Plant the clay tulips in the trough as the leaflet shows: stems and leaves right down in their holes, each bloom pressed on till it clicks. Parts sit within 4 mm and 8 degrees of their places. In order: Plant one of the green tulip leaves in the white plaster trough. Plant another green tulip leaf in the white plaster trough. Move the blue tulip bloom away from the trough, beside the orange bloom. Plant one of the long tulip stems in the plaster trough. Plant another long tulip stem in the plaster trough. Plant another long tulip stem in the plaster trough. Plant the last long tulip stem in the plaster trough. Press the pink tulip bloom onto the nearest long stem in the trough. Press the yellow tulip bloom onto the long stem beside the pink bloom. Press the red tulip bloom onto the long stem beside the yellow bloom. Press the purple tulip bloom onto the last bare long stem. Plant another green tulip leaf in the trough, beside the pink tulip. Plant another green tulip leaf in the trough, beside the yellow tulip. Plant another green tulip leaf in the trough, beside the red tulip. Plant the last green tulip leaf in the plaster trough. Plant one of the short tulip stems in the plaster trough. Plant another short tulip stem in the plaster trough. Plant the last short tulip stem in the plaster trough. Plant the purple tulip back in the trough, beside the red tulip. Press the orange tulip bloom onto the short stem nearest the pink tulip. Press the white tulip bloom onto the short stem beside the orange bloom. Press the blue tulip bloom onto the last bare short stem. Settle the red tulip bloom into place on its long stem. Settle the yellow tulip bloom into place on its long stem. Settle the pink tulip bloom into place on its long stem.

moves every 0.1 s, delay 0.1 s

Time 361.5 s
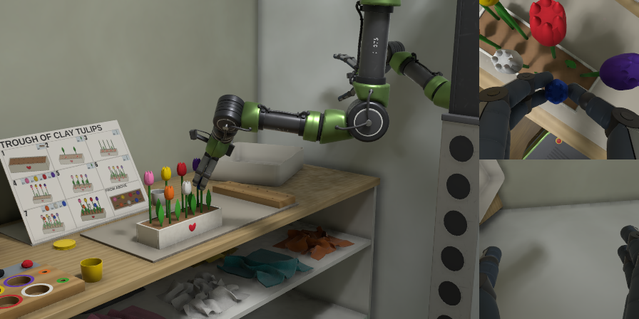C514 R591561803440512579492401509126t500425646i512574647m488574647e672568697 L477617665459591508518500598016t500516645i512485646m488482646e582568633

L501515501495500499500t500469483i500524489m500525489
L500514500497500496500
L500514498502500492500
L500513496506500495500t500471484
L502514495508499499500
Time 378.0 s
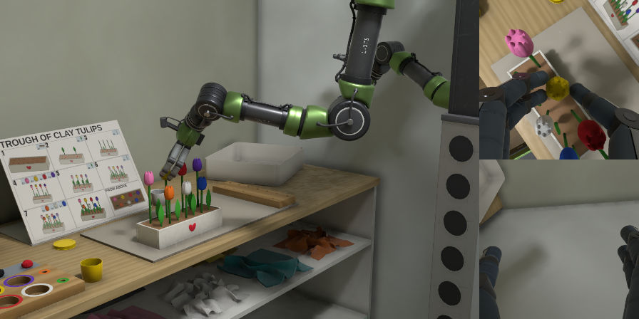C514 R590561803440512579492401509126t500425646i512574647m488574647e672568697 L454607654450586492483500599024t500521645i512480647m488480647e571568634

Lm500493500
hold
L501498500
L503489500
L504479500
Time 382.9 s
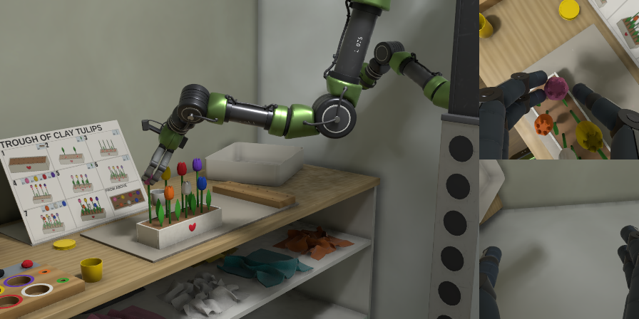C514 R590561803440512579492401509126t500425646i512574647m488574647e672568697 L444607643451587491483500598025t500522645i512480647m488480647e561566632

Lt500495500i500506499m500506499
Lm500506499
Lt500497499i500503499m500504499
Lt500489496i500509497m500509497
Lt500481491i500514494m500515494
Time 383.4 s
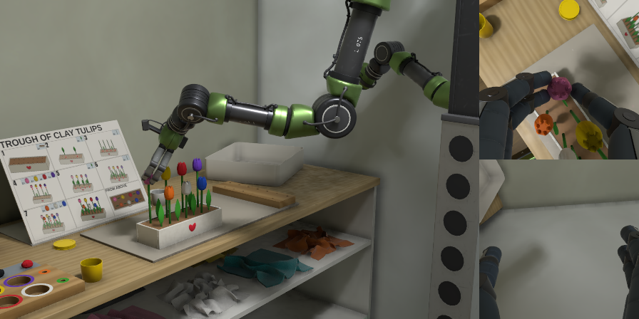C514 R590561803440512579492401509126t500425646i512574647m488574647e672568697 L444607643451587491483500598019t500520646i512484647m488484647e561566632

Lt500479490i500516493m500517493
Li500516494m500517493
Li500516494
Lt500481492
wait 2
L502499499
L502499498
hold
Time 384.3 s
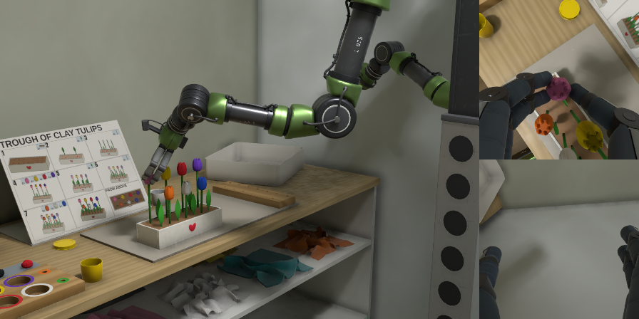C514 R590561803440512579492401509126t500425646i512574647m488574647e672568697 L445607643451587491483500598017t500518644i512484646m488484647e561566632

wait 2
Lt500486494i500513495m500513495
Lt500495499i500504499m500505499
Lt500501500i500499500m500499500
Lt500502500i500498500m500498500
Lt500503500i500497500m500496500
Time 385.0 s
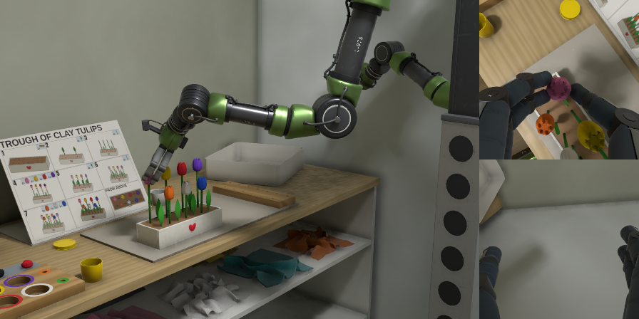C514 R590561803440512579492401509126t500425646i512574647m488574647e672568697 L445607643451587491483500598019t500519645i512484647m488484647e561566632

Lt500504500i500496500m500496500
Lt500511500i500487499m500486499
Lt500509501i500489500m500489500
Lt500506501m500492500
hold
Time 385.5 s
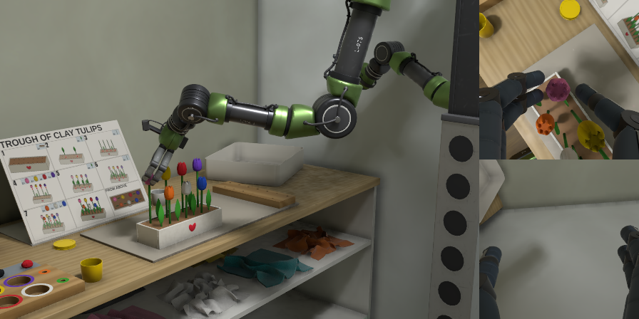C514 R590561803440512579492401509126t500425646i512574647m488574647e672568697 L445607643451587491483500598041t500530645i512472646m488472647e561566632

L502497499i500499500
L504488500
L506478500
L509469502500501500500
L514465503500502500500
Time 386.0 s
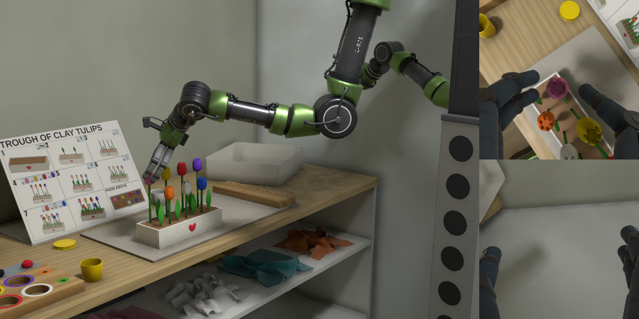C514 R590561803440512579492401509126t500425646i512574647m488574647e672568697 L446602643451587491483500598043t500530646i512471647m488471647e562566632

L522465505500508499500
L531466507500514499500
L538466509500519498500
L543466510500521498500
L544465511500521498500
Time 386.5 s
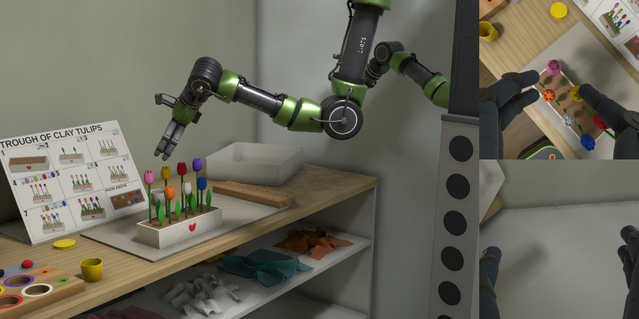C514 R590561803440512579492401509126t500425646i512574647m488574647e672568697 L457587646451587500500500600043t500530646i512471647m488471647e567567632

L543467511500520498500
L536473509500517498500
L527480507500513498500
L516488504
hold
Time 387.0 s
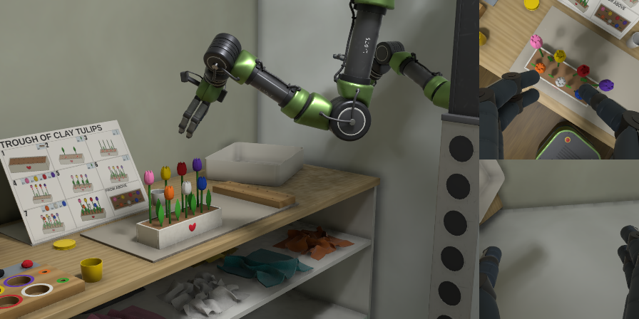C514 R590561803440512579492401509126t500425646i512574647m488574647e672568697 L472575650454588511525500597043t500530646i512471647m488471647e569567632

hold
hold
hold
hold
hold
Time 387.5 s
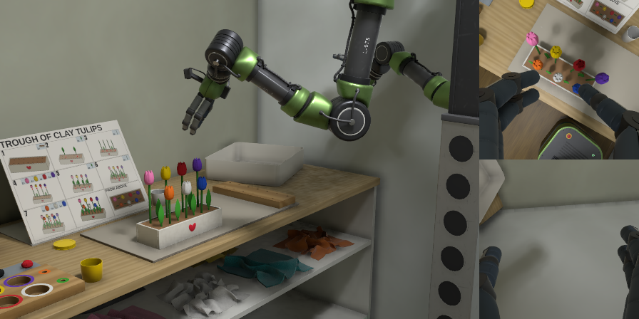C514 R590561803440512579492401509126t500425646i512574647m488574647e672568697 L473575650455588512526500597043t500530646i512471647m488471647e569567632

hold
hold
hold
hold
hold
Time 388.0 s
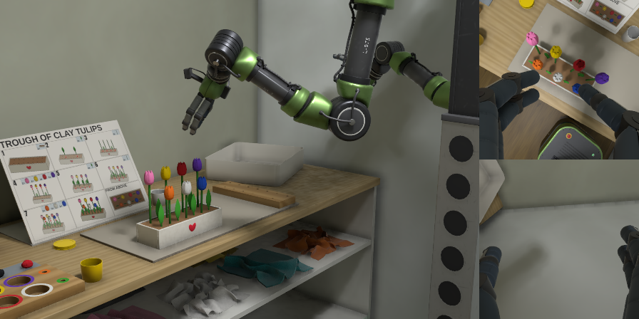C514 R590561803440512579492401509126t500425646i512574647m488574647e672568697 L473575650455589512526500597043t500530646i512471647m488471647e569567632

done
